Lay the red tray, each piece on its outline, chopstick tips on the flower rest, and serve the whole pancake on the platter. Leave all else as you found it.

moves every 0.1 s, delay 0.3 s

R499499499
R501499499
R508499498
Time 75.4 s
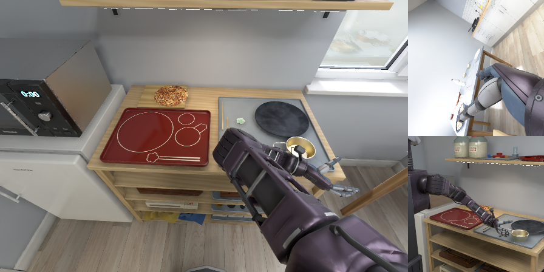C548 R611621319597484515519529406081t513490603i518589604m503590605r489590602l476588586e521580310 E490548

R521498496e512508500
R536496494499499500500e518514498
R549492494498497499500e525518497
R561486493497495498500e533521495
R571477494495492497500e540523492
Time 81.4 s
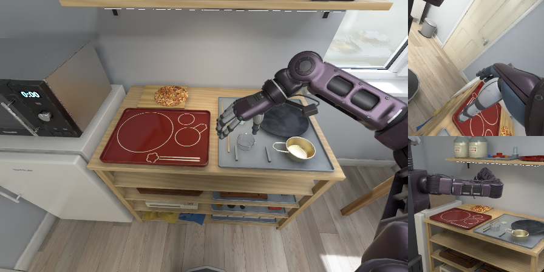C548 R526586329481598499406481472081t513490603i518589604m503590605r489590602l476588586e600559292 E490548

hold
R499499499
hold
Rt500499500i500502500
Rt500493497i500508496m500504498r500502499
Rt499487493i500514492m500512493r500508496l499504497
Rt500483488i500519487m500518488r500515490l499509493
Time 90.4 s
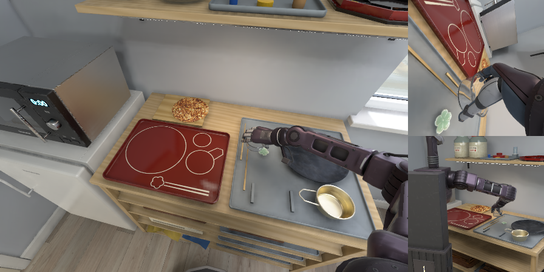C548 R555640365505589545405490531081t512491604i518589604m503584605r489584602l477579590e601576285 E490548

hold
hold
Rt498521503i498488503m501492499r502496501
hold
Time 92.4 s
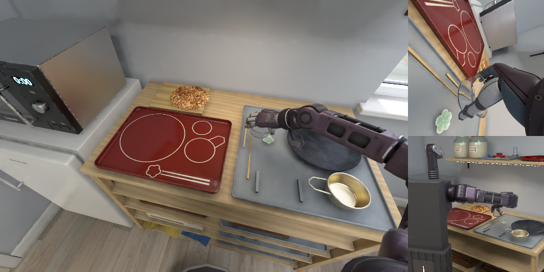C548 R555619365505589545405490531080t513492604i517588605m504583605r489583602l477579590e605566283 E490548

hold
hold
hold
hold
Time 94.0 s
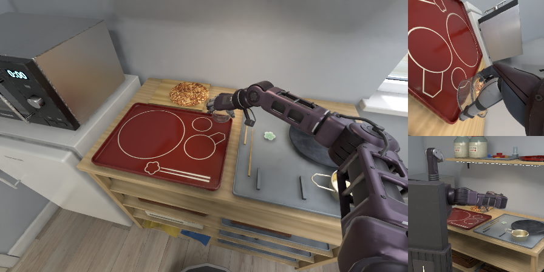C548 R517614381499590544403489520080t512492604i518587605m504583605r490584602l477579590e581571305 E490548

R484527505
R494531501t501519503
R499530499
R500524499
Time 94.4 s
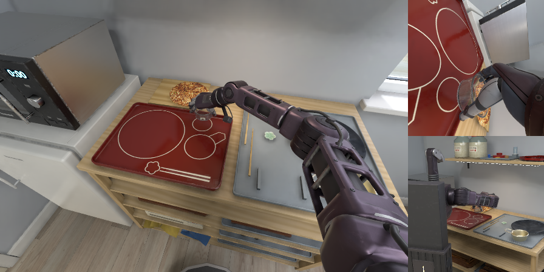C548 R501620387497590544402490515080t512492604i518587605m504583605r490584602l477579590e564573312 E490548

R500513499
R499505499
hold
hold
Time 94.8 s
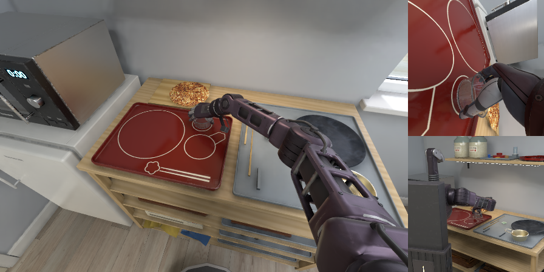C548 R501631388497590544402489515079t513494604i518587605m504583605r490584602l477579590e559580311 E490548

hold
Rt500508502i500495502m500496500r500498500
Rt499500500i500501500m500499500r500500501
Rt500498500i500502499m500502500r500502500l501500500
Rt500497499i500504498m500504500r500503500l500504498
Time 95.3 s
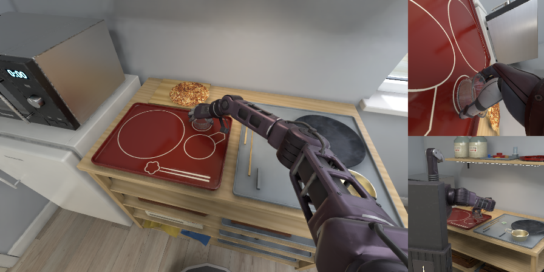C548 R501631388497590544402489515079t513494604i517587605m503583605r490584602l477579590e558581311 E490548

Rt500494497i500510494m500513497r500509497l500512494
Rt501491495i500510494m500513496r501511496l499515491
Rt500493496i500504498m500508497r500509496
Rt501497498i500499501m500502499r500504498l500504497
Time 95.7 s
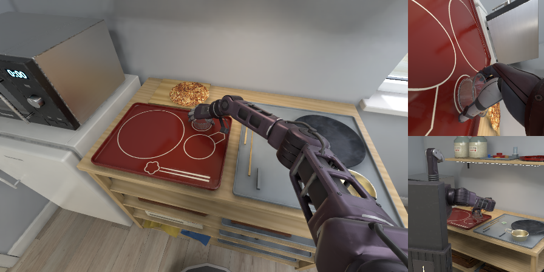C548 R501632388497590544402489515081t512489603i517590603m503586605r489587602l477581589e558581311 E490548

Rt500501500
Rt499501501
Rt499501500
Rt501500500
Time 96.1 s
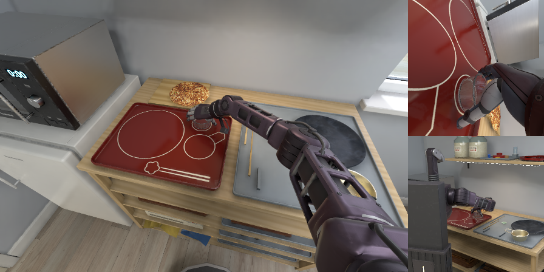C548 R501632388497590544402489515081t513482599i517596600m503596602r489596599l477593582e558581311 E490548

R499494498t501500500
R499486497
R499478496
R500473495
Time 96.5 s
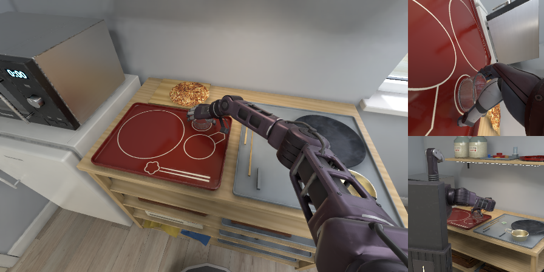C548 R501632388497590544402489515081t513484600i517595601m503596602r489596599l477593582e558581311 E490548

R500473496
R499478496e509485502
R499485497e506489502
hold
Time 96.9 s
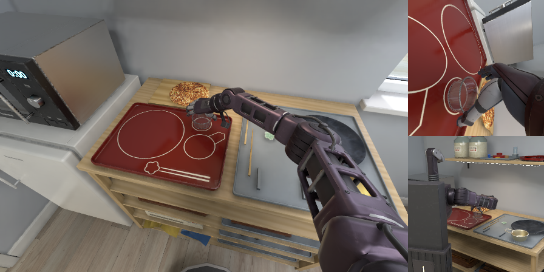C548 R501621386497590544402489515081t513484600i517595601m503596602r489596599l477593582e563576312 E490548

hold
hold
hold
hold
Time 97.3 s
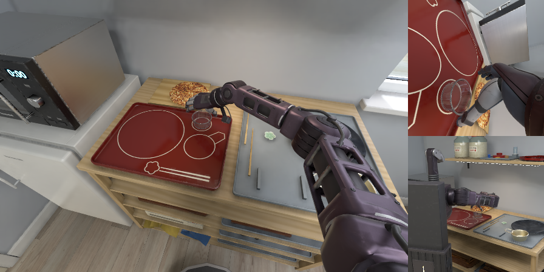C548 R501618386497590544402489515081t513484600i517595601m503596602r489596599l477593582e565573312 E490548

R499500498
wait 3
R510498497499503500500t499511504i500488504m500488503r500489504l500487508
R521497494496507500500t499512504i500487504
R533496492494510500500m500489503r500489503
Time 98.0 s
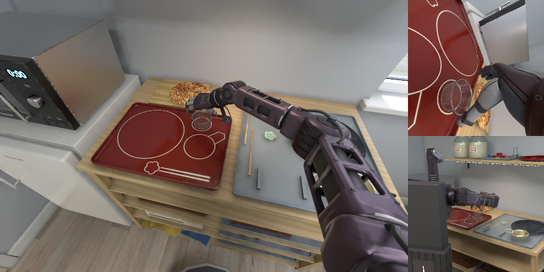C548 R501618386497590544402489515081t513484600i517595601m503596602r489596599l477593582e565573312 E490548

R540495491492512500500i500492501m500490501r500488501l500495502
R546496490491514500500t500503501i500493501m500488501r500488500l500495502
R548496489490515501500t500497499i500493500m500493500r500490500
R548498489490515502500t501490497i500494500m500495500r500496500
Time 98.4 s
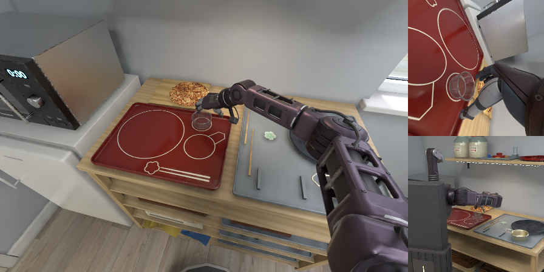C548 R511617383502592539404491526077t512495604i517583605m503584605r490585602l477579590e571571310 E490548

R549499489490515502500i501495500m500497500r500498500
R548499489491515503500t500516502i500495501m500496500e526491483
R548499489491515503500t500503502i500499500m500498500
R548500490491515504500t500508502
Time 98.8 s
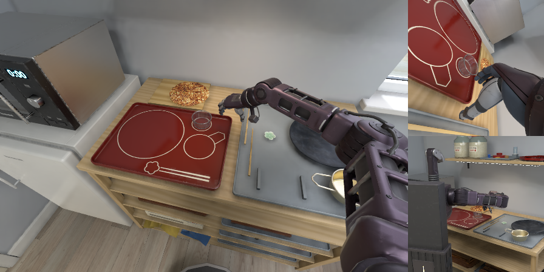C548 R534616378507597523413494550073t513488602i517574605m503574605r490574602l477575592e587568302 E490548

R548502490491515504500t500502500
R545503491492514504500t500510501i500497500m500499500
R540503491494513504500t501523501i500487499m500494499
R531502493495510503500t500502499i501500500m500501500
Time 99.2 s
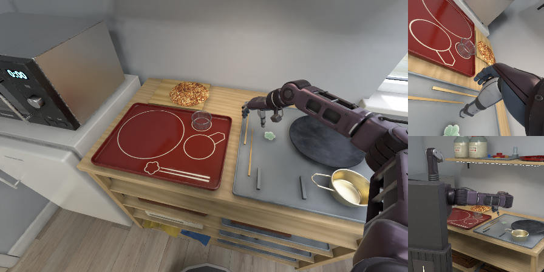C548 R552617374505599510425497566064t513496605i517573605m503572605r490573602l477575592e594566297 E490548

R521501494496507502500t500498499i500504500m500502500
R511501497498504501500t499494498
Rt500499499i500503500
hold
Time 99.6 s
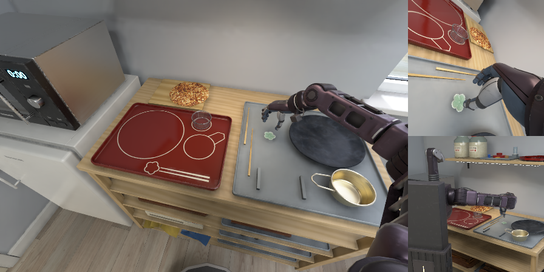C548 R567618371500600501437499577046t513510606i518567605m503570605r490573602l477575592e600565291 E490548

hold
hold
R498509499
R498520500
R499528501
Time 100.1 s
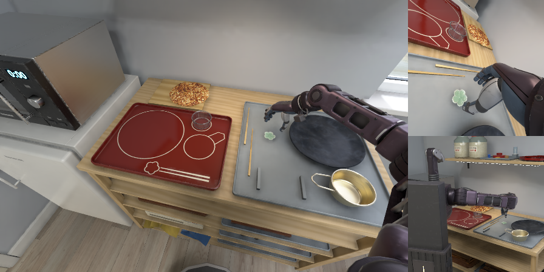C548 R569619371500600500439500579054t513506604i518572605m503573605r490573602l477575592e600565290 E490548

R499530502
R499527501
R499521500
R499511499
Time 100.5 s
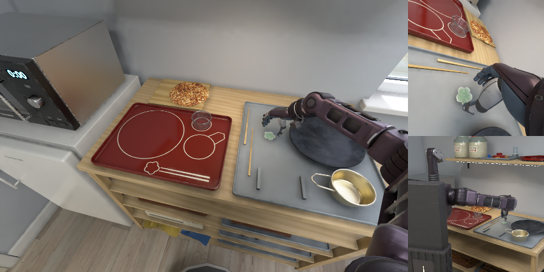C548 R569627371500600500439500579054t513506604i518572605m503573605r490573602l477575592e599568291 E490548

R499504499
hold
hold
Rt500507500i500494500m500494500r500494500l500496500
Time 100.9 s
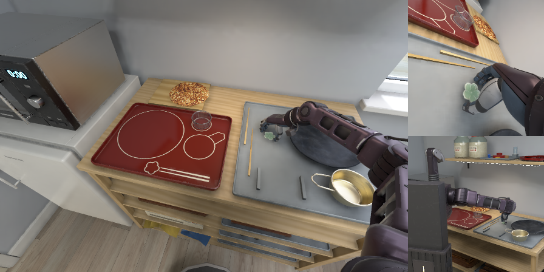C548 R569635372500600500439500579054t513506604i518572605m503572605r490573602l477575592e596573292 E490548

Rt500513500i500488500m500488500r500488500l500489500
Ri500488500r500488500
Rt500512500i500488500m500488500r500488500l500491499
Rt500498500i499500500m500496500r500495500l500497500
Rt500502500i500498500m500501500r500497500l500496500
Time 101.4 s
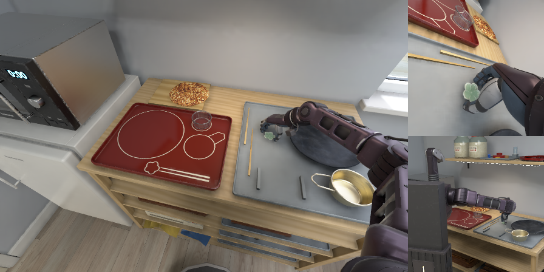C548 R569634372500600500439500579041t513512604i518566605m503565605r490566602l477567592e596573292 E490548

Rt500506499i500497499m500501499
hold
R499501499t500508499i500496499m500498500r500498500l500498500
hold
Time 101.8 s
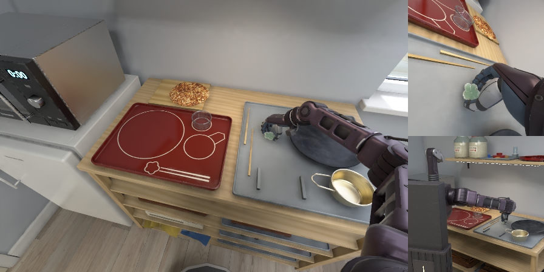C548 R569634372500600500439500579038t513512605i518563606m503561605r490558602l477561592e596573292 E490548

hold
R499493499e503493500
R499485499
R499478500
R499474499
